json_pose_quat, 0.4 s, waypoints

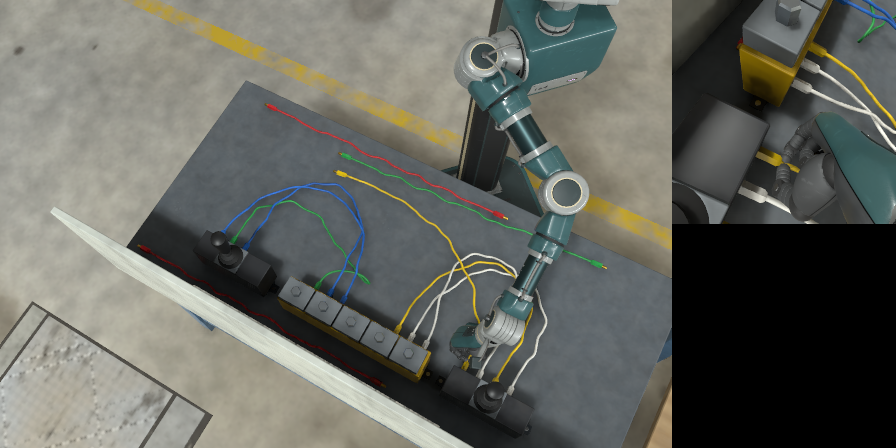R 613 -335 43, 43 6 -90, -67 -65 -36, 0, tips 18 38 106, 19 53 108, 7 45 63, -10 43 56, -22 42 51. Base. Camera 874 -599 1760, -39 2 -92, 26 96 -9
{"arm": {"position": [0.613, -0.335, 0.043], "rotation": [0.119, -0.890, 0.399, -0.187], "gripper": 0.000, "thumb": [0.018, 0.038, 0.106], "index": [0.019, 0.053, 0.108], "middle": [0.007, 0.045, 0.063], "ring": [-0.010, 0.043, 0.056], "little": [-0.022, 0.042, 0.051]}, "base": [0.000, 0.000, 0.000]}

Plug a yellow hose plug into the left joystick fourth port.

{"arm": {"position": [0.613, -0.334, 0.044], "rotation": [0.118, -0.890, 0.398, -0.189], "thumb": [0.019, 0.044, 0.101], "index": [0.020, 0.050, 0.103], "middle": [0.007, 0.045, 0.067], "ring": [-0.010, 0.043, 0.060], "little": [-0.021, 0.039, 0.054]}}
